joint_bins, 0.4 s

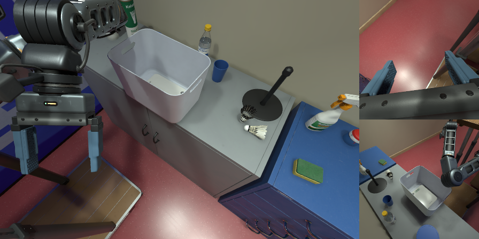R joints 3 90 58 137 64 63 -8, 323 -367 1238, -63 -42 -65, -64 76 13, 94. Torso joints 341. Camera 368 -573 1538, 43 27 -86, 58 -81 3

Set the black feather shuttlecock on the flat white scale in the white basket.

124 129 133 121 129 133 129 233 128
